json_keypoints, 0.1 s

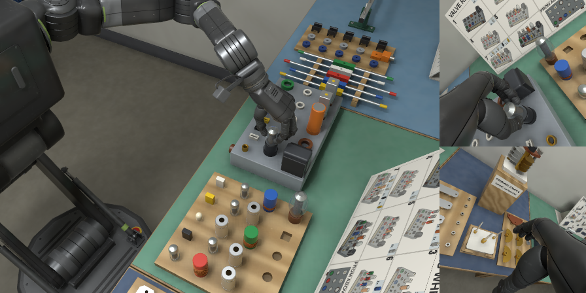R 442 -353 248, 0 0 -100, 98 -19 0, 96, tips 15 -12 123, 21 106 124, 4 106 125, -13 107 122, -28 104 102. L 539 325 107, 0 3 -100, -100 -8 -1, 20, tips 14 -27 124, 23 -60 125, 6 -63 125, -10 -43 56, -22 -42 51. Base. Camera 773 -259 807, -35 54 -77, 84 54 -1
{"right": {"points": [441.5, -353.8, 367.8, 384.9, -342.1, 247.7, 498.7, -364.6, 247.8], "thumb": [14.9, -12.0, 123.1], "index": [21.1, 105.6, 124.2], "middle": [3.9, 106.2, 125.3], "ring": [-12.6, 106.7, 121.6], "little": [-28.2, 104.4, 102.2]}, "left": {"points": [538.1, 321.2, 226.5, 518.9, 323.5, 106.4, 558.3, 326.8, 106.7], "thumb": [14.2, -27.3, 123.6], "index": [23.3, -60.4, 124.8], "middle": [5.8, -63.3, 124.7], "ring": [-9.9, -43.5, 55.6], "little": [-21.8, -41.7, 50.8]}, "base": [0.0, 0.0, 0.000]}

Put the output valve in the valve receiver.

{"right": {"points": [442.7, -353.0, 367.8, 385.9, -341.4, 247.8, 499.7, -364.0, 247.8]}, "left": {"points": [539.1, 322.2, 228.9, 526.6, 325.0, 109.0, 551.1, 327.1, 109.0], "thumb": [14.1, -45.4, 118.6], "index": [22.5, -55.7, 123.3], "middle": [5.5, -50.9, 119.5], "ring": [-10.0, -43.7, 55.4], "little": [-21.4, -41.4, 51.4]}}
